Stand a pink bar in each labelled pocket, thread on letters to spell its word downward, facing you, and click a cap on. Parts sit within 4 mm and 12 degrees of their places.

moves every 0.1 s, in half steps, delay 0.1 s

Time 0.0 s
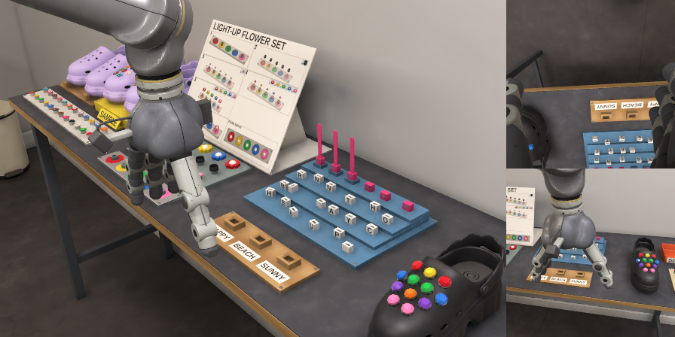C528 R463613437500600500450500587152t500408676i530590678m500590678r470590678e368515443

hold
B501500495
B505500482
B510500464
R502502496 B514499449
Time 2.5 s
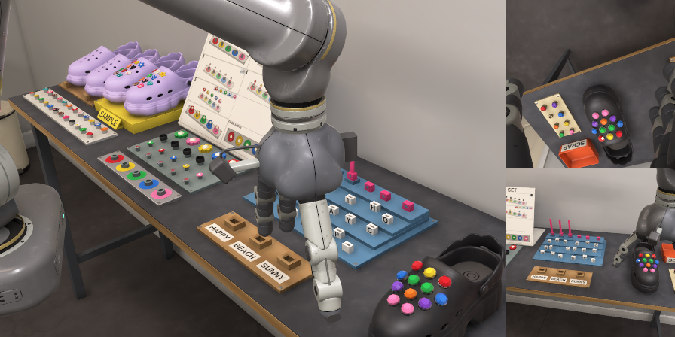C528 R508612406501600500478500598152t500408676i530590678m500590678r470590678e418515440

B519500508
hold
hold
hold
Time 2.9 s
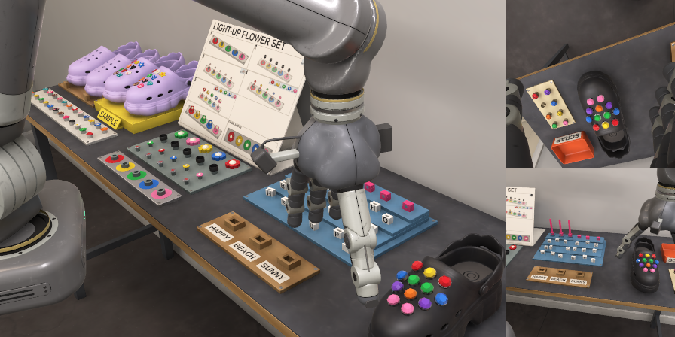C528 R516613411500600500476500597152t500408676i530590678m500590678r470590678e427515443

hold
hold
hold
Ri500501500r500501500
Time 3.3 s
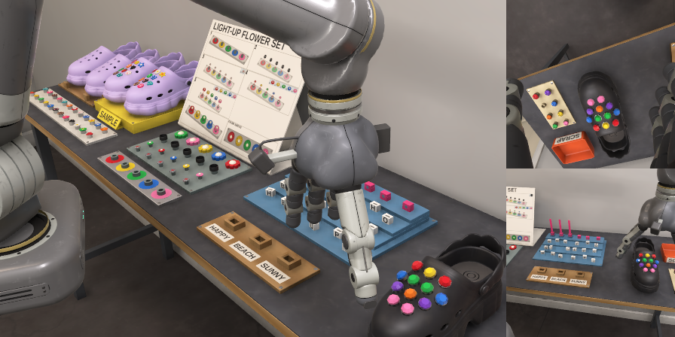C528 R515613411500600500476500597152t500408676i530590678m500590678r470590678e426515443

Ri500507497r500507497
Ri500517491r500517491
Ri500522487r500522487
Ri500517490r500517490
Ri500516489r500516489
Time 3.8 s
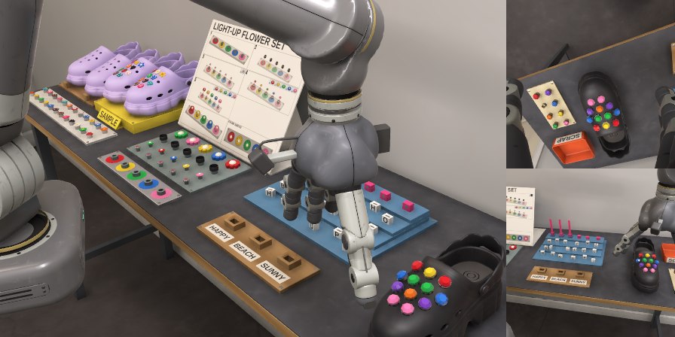C528 R515613410500600500476500597152t500407676i530605671m500590678r470605671e426515443

Ri500511492r500511492
Ri500509492r500509492
R500500502
R500498504t500505500m500495500
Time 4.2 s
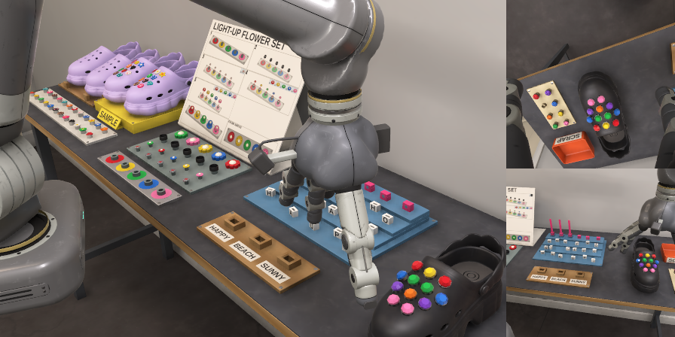C528 R515613410500600500476500597152t500407676i530622659m500590678r470622659e426515443

R503488514t500512500i500502499m500488500r500502499
R506480530500502500500t500511500m500489500
R509488552500510500500t500510499m500490499
R512500569500520500500t500508499m500490499
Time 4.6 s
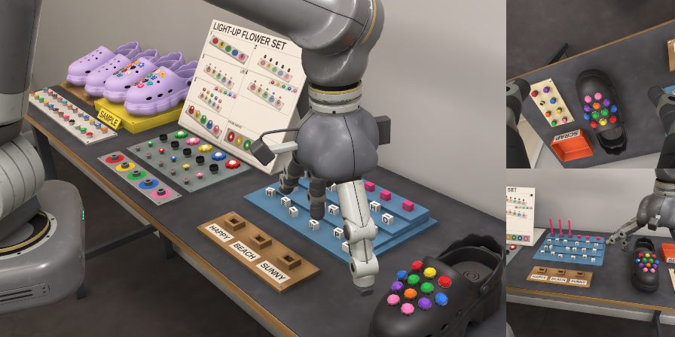C528 R516610414500600500477500597138t500417677i530626656m500579679r470626656e426515444

R512504575500530500500t500507500m500489500
R512504573500536500500t500507500m500488500
R512504571502540500500t500507500m500488500
R512504573502542500500t500507500m500488500
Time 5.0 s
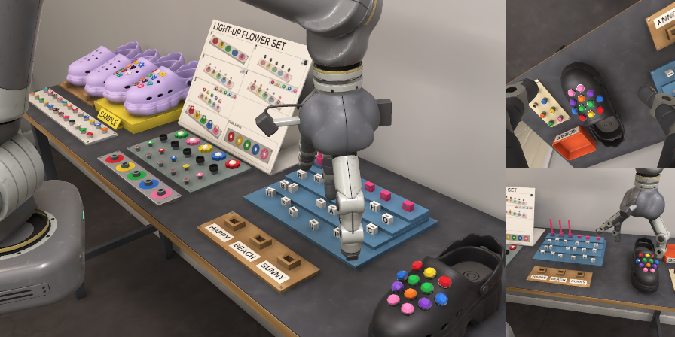C528 R519611431500600500502500600113t500427676i530625657m500564678r470625657e426514449

R512504573502546500500t500508499m500488500
R512504573502548500500t500508499m500488500
R514504573502552500500t500509500m500488500
R514504575502554500500t500509500m500488500
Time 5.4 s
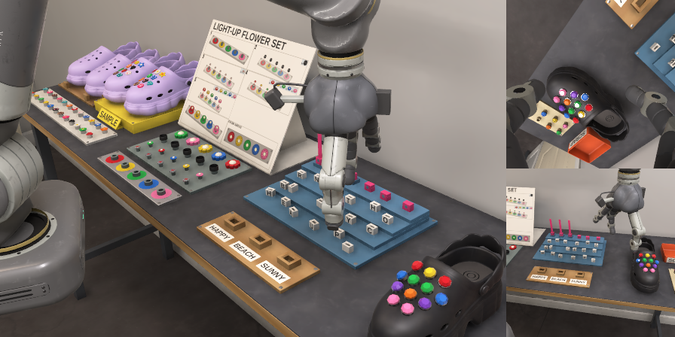C528 R521612446500600501533499594093t500435676i530625657m500551678r470625657e427514453

R512504573502556498500t500510500m500488500
R512506573502558498500t500510500m500488500
R512506573502558500500t500510500m500488500
R512504573502560500500t500512500m500488500
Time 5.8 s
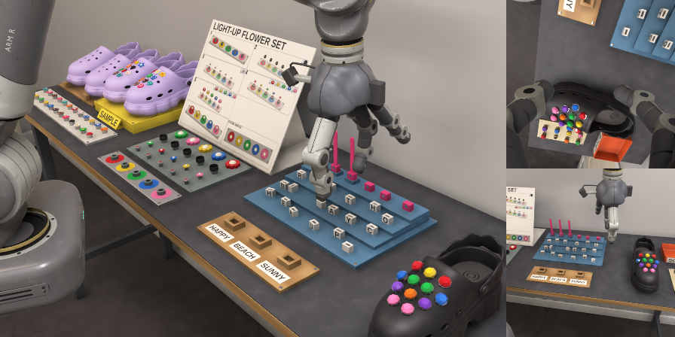C528 R525613464501600501573498568065t500447676i530625657m500535678r470625657e430515459

R512504573500560498500t500512500m500488500
R510504574500560498500t500512500m500489500
R512504573502562498500t500512500m500495500
R514504573502560498500t500512500m500496500
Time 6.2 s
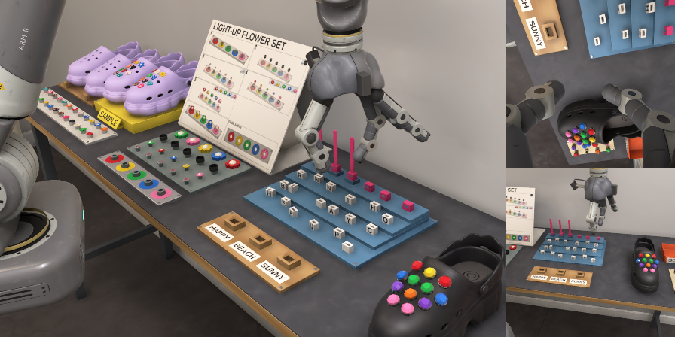C528 R527614480502600500596498528038t500460676i530625657m500521678r470625657e433517465

R512504573500558498500t500512500
R512504573500558498500t500512500m500499500
R512504573500558498500t500504499i500499501m500493498r500499501
R512504573500556498500t500515494i500496503m500475489r500496503
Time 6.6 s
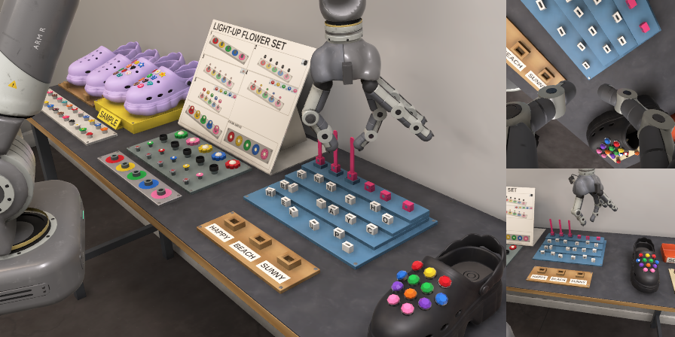C528 R530615495503600499599497488023t500472676i530625657m500519678r470625657e436519471

R514504575500552498500t500503500i500499500m500499500r500499500
R512504575500550498500t500511497i500499501m500491496r500499501
R512506573500546498500t500499502i500503498m500514505r500503498
R512506573502544498500
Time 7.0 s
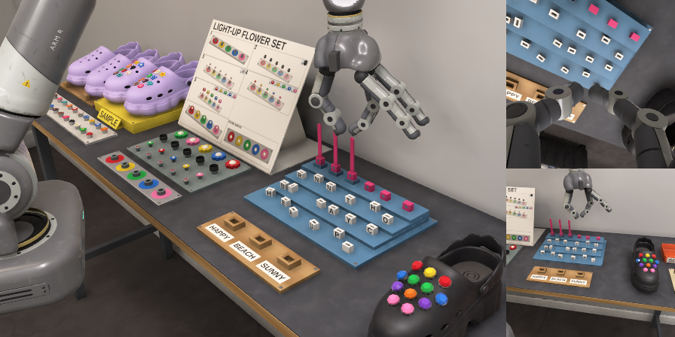C528 R533616511504600497586495449004t500481674i530623658m500508675r470623658e440524480

R514504573502540498500
R512504573500536500500
R512508573500530500500t500499501i500501499r500501499
R512514567500522500500
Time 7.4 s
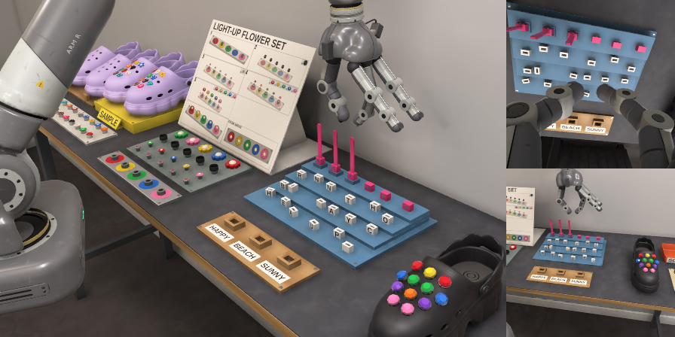C528 R536617527503600496566495425014t500480675i530624658m500518678r470624658e445530490

R509524546500512498500
R505530524
R503520510i500502498r500502498
R502506502
